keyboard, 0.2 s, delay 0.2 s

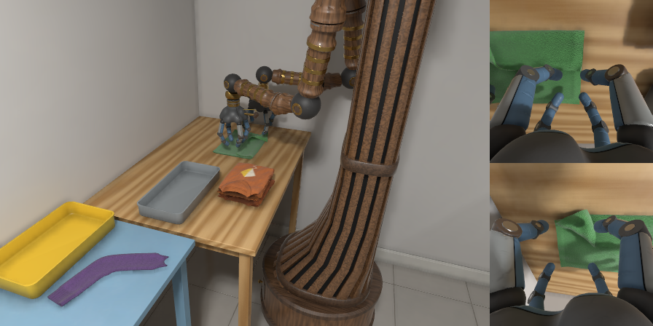R 82 699 1747, -6 98 17, -90 1 -43, 120, tips 0 -70 179, 69 0 179, 0 70 179, -69 0 179. L -37 708 1561, 3 100 -1, 43 -2 -90, 55, tips 0 37 179, 38 0 179, 0 -38 179, -37 0 179. Base. Camera 1580, 1 47 88, 100 -2 0

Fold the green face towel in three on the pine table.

R> a7 s5 i2 j2 L> a9 w2 x1
